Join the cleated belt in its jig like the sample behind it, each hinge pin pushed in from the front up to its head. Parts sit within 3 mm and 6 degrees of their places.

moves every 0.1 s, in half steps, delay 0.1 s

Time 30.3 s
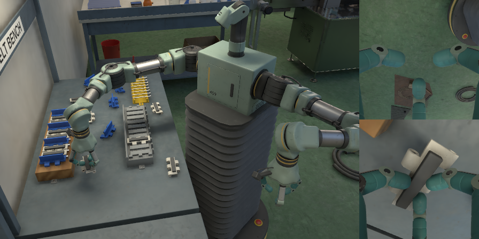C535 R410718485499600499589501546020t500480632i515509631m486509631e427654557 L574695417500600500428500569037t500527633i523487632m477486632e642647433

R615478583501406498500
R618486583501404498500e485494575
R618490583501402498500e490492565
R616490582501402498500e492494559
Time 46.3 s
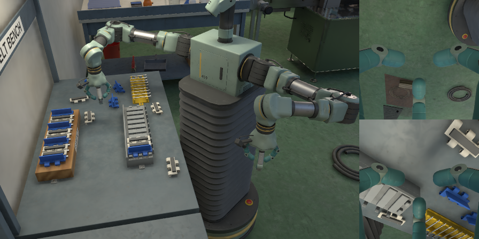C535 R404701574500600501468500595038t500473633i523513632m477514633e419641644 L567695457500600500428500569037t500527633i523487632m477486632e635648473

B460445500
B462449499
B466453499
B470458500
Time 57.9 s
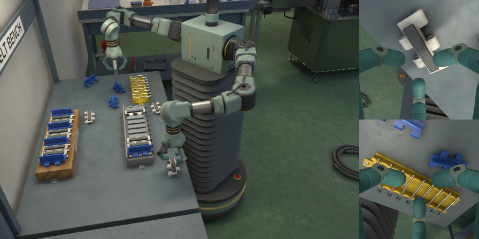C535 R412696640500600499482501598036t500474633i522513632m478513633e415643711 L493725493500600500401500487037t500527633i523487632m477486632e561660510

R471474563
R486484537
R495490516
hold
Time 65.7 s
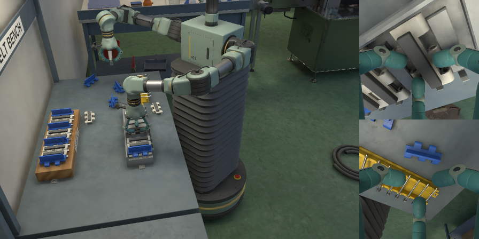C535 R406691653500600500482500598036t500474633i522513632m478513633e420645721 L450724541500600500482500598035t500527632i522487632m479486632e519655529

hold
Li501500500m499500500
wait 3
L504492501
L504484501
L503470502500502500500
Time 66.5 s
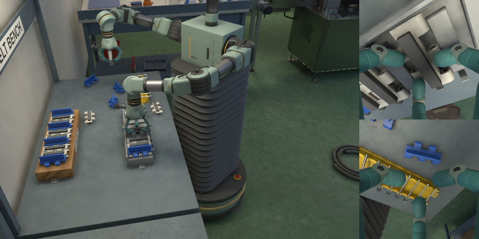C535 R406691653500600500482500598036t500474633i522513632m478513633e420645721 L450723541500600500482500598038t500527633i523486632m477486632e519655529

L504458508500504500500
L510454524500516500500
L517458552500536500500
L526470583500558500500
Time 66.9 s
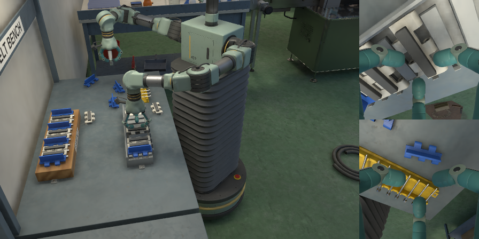C535 R406691653500600500482500598036t500474633i522513632m478513633e420645721 L450718544500600500487500599038t500527633i523486632m477486632e519651529

L533482611500576500500
L539496627500586500500
L540502635500592500500e472496524
L542506637500594500500e465502531
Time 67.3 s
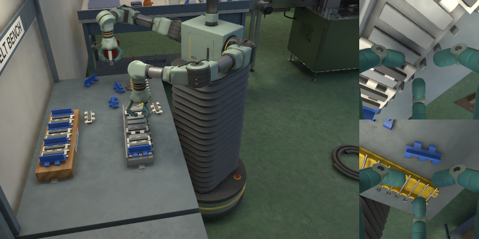C535 R406691653500600500482500598036t500474633i522513632m478513633e420645721 L456715565500600500536500593038t500527633i523486632m477486632e517647531

L542508637500594500500
L542510637500594500500
L540512635500592500500
L538518624501586498500
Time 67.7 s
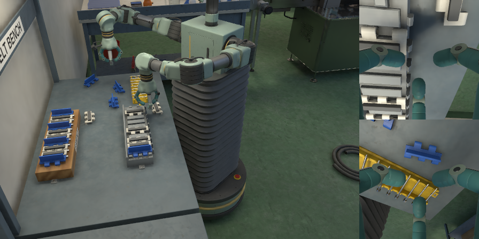C535 R406691653500600500482500598036t500474633i522513632m478513633e420645721 L461717585500600499576501566038t500527633i523486632m477486632e512647536

L533528608501574498500
L527536579501554498500
L516540549500534500500
L509534521500516500500
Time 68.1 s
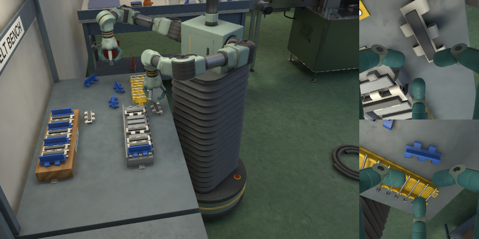C535 R406691653500600500482500598036t500474633i522513632m478513633e420645721 L466722602500600499595500530038t500527633i523486632m477486632e504647544

hold
L503506502
hold
hold
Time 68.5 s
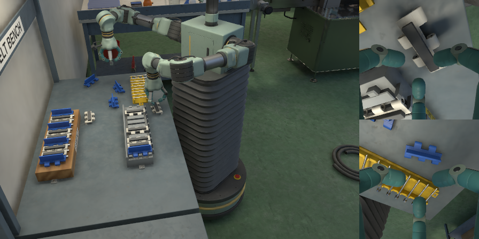C535 R406691653500600500482500598036t500474633i522513632m478513633e420645721 L466726604500600499597500526038t500527633i523486632m477486632e503650546

hold
L503510500t500497500i498502500m502502500
L503520500t500497499i497502499m502502499
L503532500t500497500i498501500m502502500e498534499
L503536500t500499499i498501499m502501499e499538502
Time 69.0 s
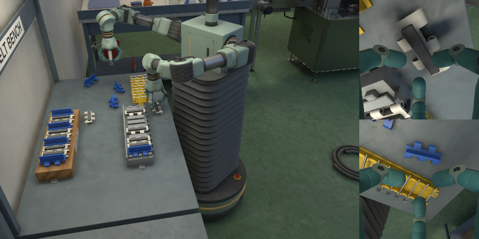C535 R406691653500600500482500598036t500474633i522513632m478513633e420645721 L466729604500600499597500526033t500524632i521488632m479488632e502652546

L503534500t500500501i500500501m501500501e499536502
L504528501t500500499i498501499m502501499e500522500
L504518501t500501501i501500501m499500501
Lt500500501i500500501m499500500
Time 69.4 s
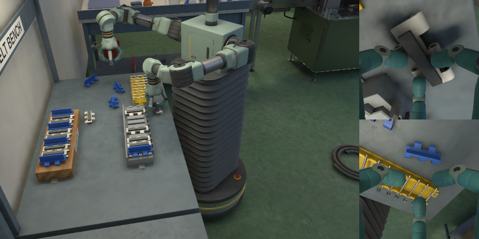C535 R406691653500600500482500598036t500474633i522513632m478513633e420645721 L466734604500600500597500526031t500524632i520488632m480488632e502657547

Lt500500501
hold
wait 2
Lt500495500i496502500m503502500
Lm504502500
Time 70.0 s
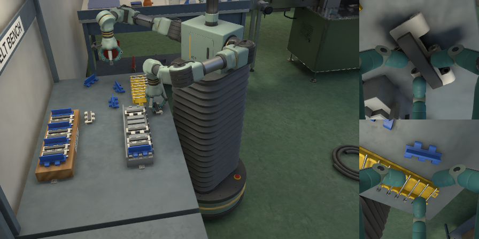C535 R406691653500600500482500598036t500474633i522513632m478513633e420645721 L466734604500600500597500526030t500523633i520489633m479488632e502657547

Lt500495500i496502500
Lt500501500i496502500m504502500
Lt500501499i499501499m501500499
Lt500499498i497502498m503502498
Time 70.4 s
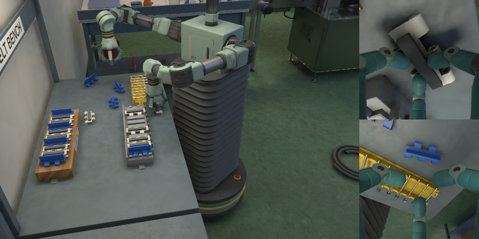C535 R406691653500600500482500598036t500474633i522513632m478513633e420645721 L466734604500600500597500526023t500521633i516490633m483490632e502657547

hold
L502488501t500497499
L503476500i498502499
L503458500
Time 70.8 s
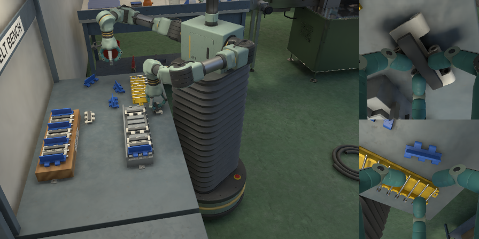C535 R406691653500600500482500598036t500474633i522513632m478513633e420645721 L466734604500600499597500526021t500520632i515491631m485491631e502657547

L502444497502496501500t500497499m502501499
L498424486502486501500
L492412467500472500500m502502499
L481418437500450500500
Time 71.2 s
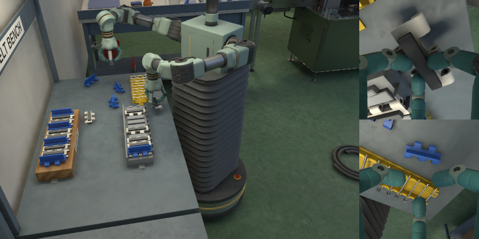C535 R406691653500600500482500598036t500474633i522513632m478513633e420645721 L466724602500600500595500530020t500520632i514491632m485490631e503651545

L473434408500428500500
L464458390500412500500e541492453
L461476380500404500500e539504457
L459488379500402500500e530516465
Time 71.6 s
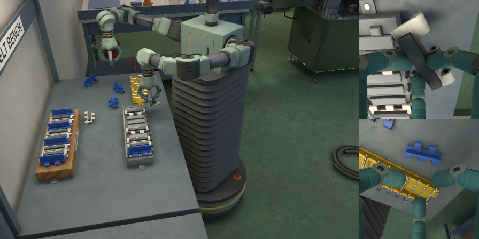C535 R406691653500600500482500598036t500474633i522513632m478513633e420645721 L460714585500600500571500571020t500520632i514491632m486490631e511645537

L461492377500402500500
L462494379499404502500
L463496381499406502500
L467500392499412502500m500502500
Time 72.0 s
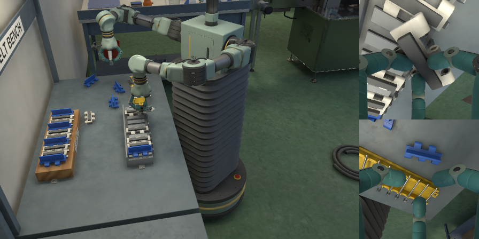C535 R406691653500600500482500598036t500474633i522513632m478513633e420645721 L454713567500600500528500596020t500520632i514491632m486490631e515647533

L471508404500424500500
L481518431500446500500
L489524457499466502500
L496520482
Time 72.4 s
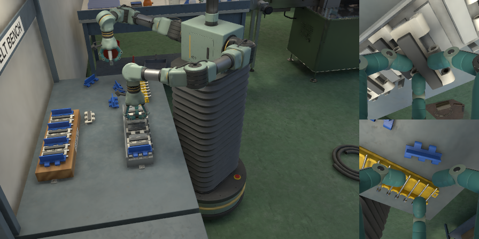C535 R406691653500600500482500598036t500474633i522513632m478513633e420645721 L448716551500600501485499599020t500520632i514491631m485491631e516650531

hold
L503500500
hold
hold
L503504502500500497500
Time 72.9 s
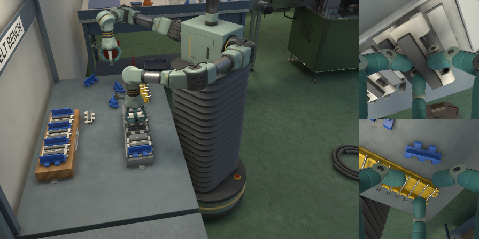C535 R406691653500600500482500598036t500474633i522513632m478513633e420645721 L448717550500600500483500598020t500520632i514491631m485491631e516651531

L503510502498498496500
L502516504
L502518501500498497500
L503518500
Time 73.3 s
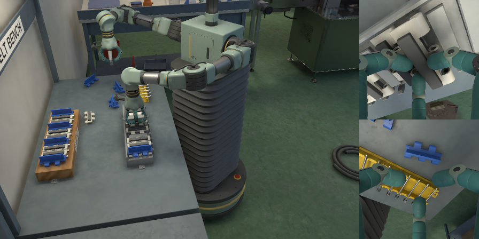C535 R406691653500600500482500598036t500474633i522513632m478513633e420645721 L448720551502600499482501598020t500520632i514491631m485491631e515652533

L503520500
L504518501
L504516501
hold
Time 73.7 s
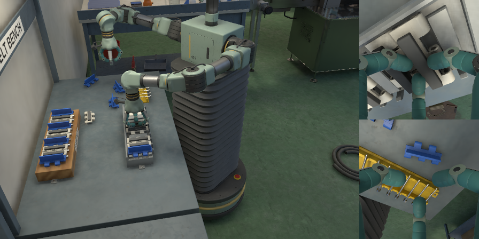C535 R406691653500600500482500598036t500474633i522513632m478513633e420645721 L448724551502600500481501598020t500520632i514491631m485491631e515654533

hold
hold
R505510504500514500500t500503499i499499499m501499499 Lt500498499i500501500m500501500
R506524505500530500500t500505499i497498499m504497498 Lt500501500i501500500m500500501
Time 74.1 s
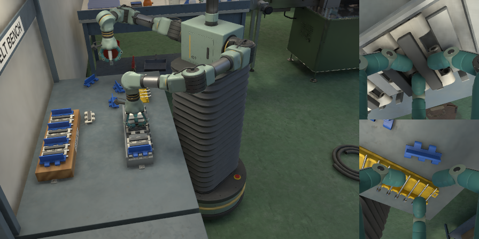C535 R406691653500600500482500598036t500474632i522513632m478513633e420645721 L448724551502600499482501598020t500520632i514491631m485491631e515655533

R509544509500552500500t500502500i499499500m501499499 Lt500502500i501499500m499499500
R511560513500570500500t500502500i497498499m503498499 L503496500t500503500i503498500m497499500
R511572515500586500500t500499501i500500501m500500501 L503488500t500504500i504498500m496498500
R513580517500594500500t500501500i498499500m502499500 L503478500t500505500i507496500m494497500
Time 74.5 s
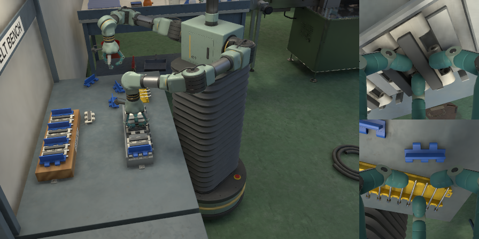C535 R407699655500600500513500599029t500478632i520511631m481511631e421648723 L448724551502600499482501598023t500522632i515490631m484490632e515655533

R513584517500598500500t500499500i500500501m499500501 L510466497t500503500i507496501m495497501
R513584517500598500500 L522456494i505498501
R514580518500594500500 L551450480e539476467
R514572515500588500500 L582450468m499500500
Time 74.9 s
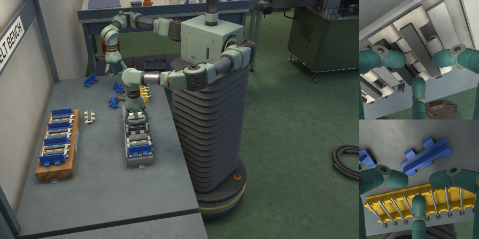C535 R408713657500600500563500577030t500477632i519511632m480511632e422652726 L450719550502600499482501598035t500526632i522487632m479487632e516652532

R512556511500570500500 L615454455m499500500
R510540507499552502500 L635458447
R506522505499530502500 L644460444
L647460444
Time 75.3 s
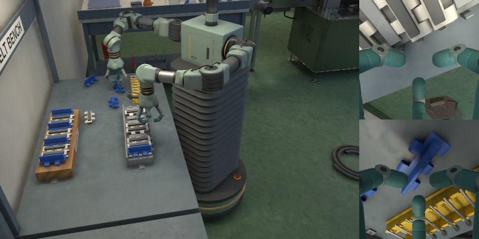C535 R410724659500600500589500546030t500477632i519511632m480511632e424655728 L471711541501600499482501598036t500526632i523487632m478487632e537646518

L647462444500500500500
L648462442
L648464442
L648464442
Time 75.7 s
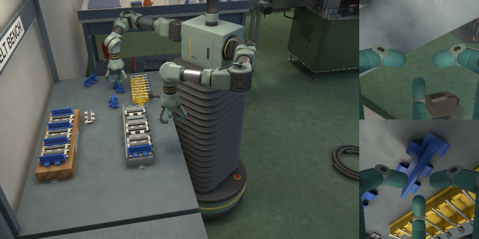C535 R410724659500600499590500544030t500477632i519511632m480511632e424655728 L495705532501600499482501598036t500526632i523487632m478487632e562641511

L648464442
L647462444
L647462444
L647462444500500500500
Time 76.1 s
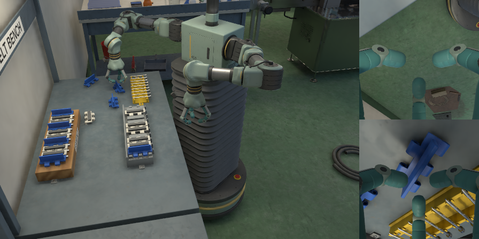C535 R410724659500600499590500544030t500477632i519511632m480511632e424655728 L520699522501600499482501598036t500526632i523487632m478487632e589639511

L648462442
L646464443
L635466447
L619470455
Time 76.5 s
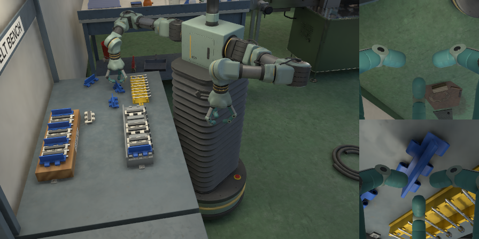C535 R410724659500600499590500544030t500477632i519511632m480511632e424655728 L544693513500600499482501598036t500526632i523487632m478487632e614640518

L592476465
L565484475500500500500
L537490487
hold
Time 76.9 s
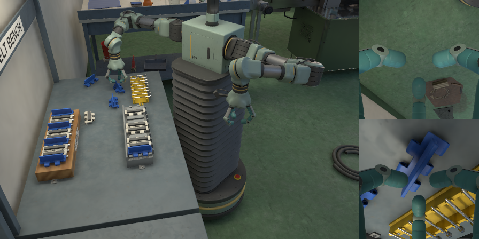C535 R410724659500600499590500544030t500477632i519511632m480511632e424655728 L556690508500600500482500598036t500526632i523487632m478487632e624643522

hold
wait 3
R500498503
hold
hold
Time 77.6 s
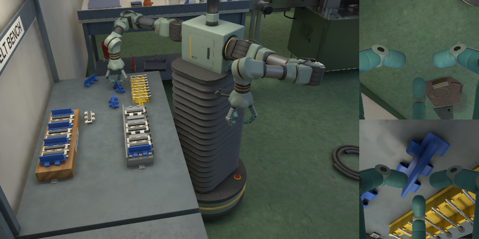C535 R410724659500600499590500544030t500477632i519511632m480511632e424655728 L558690508500600499482501598036t500526632i523487632m478487632e625643523

hold
R500514503t500504500i497498500m503498500
R500530503t500505500i496498500m504498500
R502542504
R502542501t500501500i497499499m503499499
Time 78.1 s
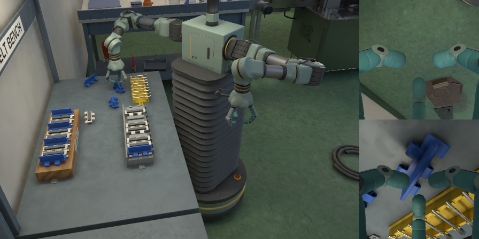C535 R409727660500600500590500544023t500480632i517510632m483510632e423656728 L558690508500600499482501598036t500526632i523487632m478487632e625643523

R502528501500500500500t500501500i499500500m501500500
Ri498499499m502499499
Ri500500501m500500501
Rt500501499i498498499m502499499
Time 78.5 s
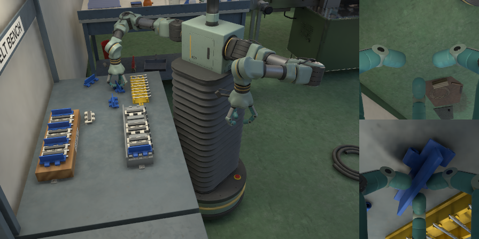C535 R409732660500600500590500544020t500482632i515509632m485509632e423656727 L557690508500600499482501598036t500526632i523487632m478487632e625643523

Rt500500501i501500501m500500501
hold
Rt500504501i496498501m503498501
Rt500505500m504497500
Rt500505500i495497500m505497500
Rt500505500i495497500m505497500
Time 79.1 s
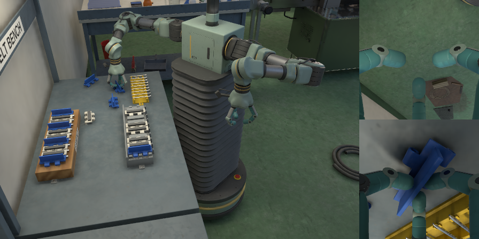C535 R409732660500600500590500544012t500486633i512507633m488507633e423656727 L558690508500600499482501598036t500526632i523487632m478487632e625643523

Rt500500499i495497500m505497500
Rt500499499i500500499m505497499
Rm505496499
Rt500502499i498498498m501499498
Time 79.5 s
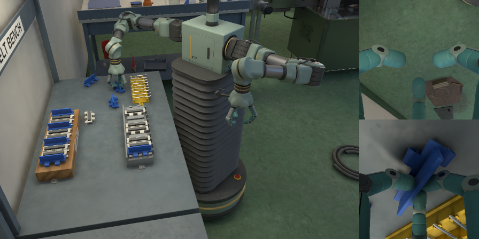C535 R410732660500600500590500544007t500485633i509506633m492505633e423656727 L558690508500600499482501598036t500526632i523487632m478487632e625643523

Rt500505498i494496497m503498497
Rt500507496i491495495m505497495
R502492501t500507496i493495495m506496495
R502482501
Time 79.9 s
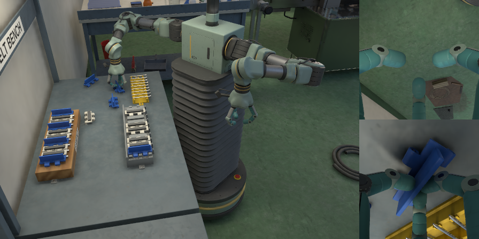C535 R409732660500600500590500544004t500486633i506505632m493505632e423656727 L558690508500600499482501598036t500526632i523487632m478487632e625643523

R502468501500498500500i494495495
R504452498
R512442479500488500500
R525436449500472500500e473478458 Le496498499
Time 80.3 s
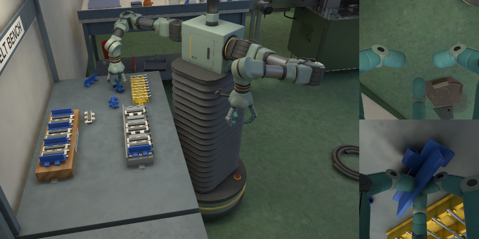C535 R410728659500600500589500545004t500487632i506505632m493505632e423656728 L558690508500600499482501598036t500526632i523487632m478487632e625643523

R540440415500454500500
R552450384500438500500
R562462364500428500500m506495495
R567472353500422500500
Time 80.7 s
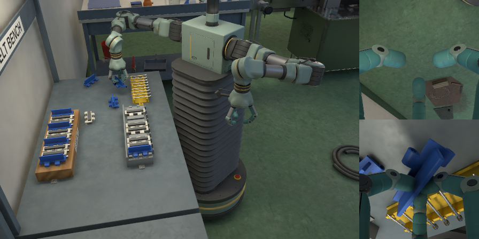C535 R415718648500600500578500563003t500487632i506505632m493505632e418652718 L558690508500600499482501598036t500526632i523487632m478487632e625643523

R569476350500418500500 L502498501
R571476351500418500500
R571476351498420499500e480466320
R570478353498420499500
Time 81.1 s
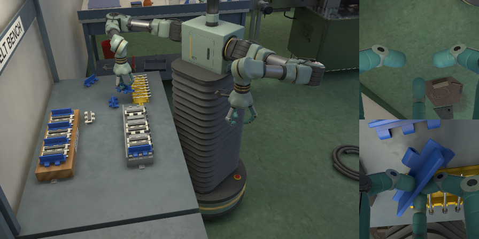C535 R427714620500600501535499593003t500487632i506505632m494505632e408645683 L557690507500600499482501598036t500526632i523487632m478487632e625643523

R566482362498426499500
R558490379498434499500
R545502407497448500500
R529516440497466500500
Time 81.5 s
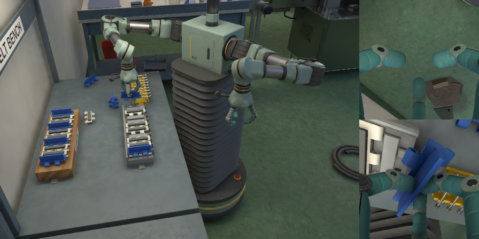C535 R437712599500600501498499600003t500487632i506505632m494505632e409642662 L558690507500600499482501598036t500526632i523487632m478487632e625643523

R515520469497482500500
R505514489498492499500
hold
R500500503
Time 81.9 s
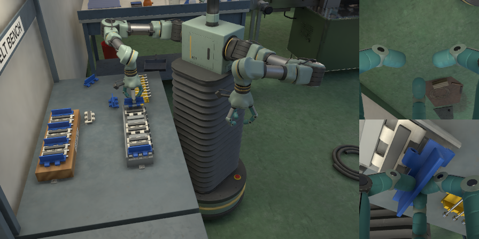C535 R441715590500600500482500598003t500487632i506505632m494505632e410643653 L558690507500600499482501598036t500526632i523487632m478487632e625643523

hold
hold
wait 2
R498498503
hold
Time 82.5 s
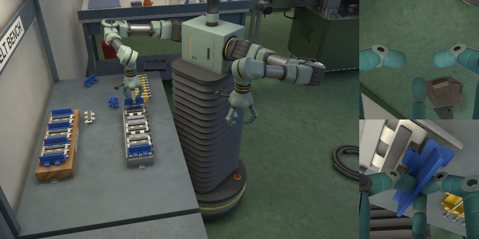C535 R441715590501600500482500598003t500487632i506505632m494505632e410643653 L558690507500600500482501598036t500526632i523487632m478487632e625643523

hold
R499498504
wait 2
R500504503506500502500
R500510503509498504500
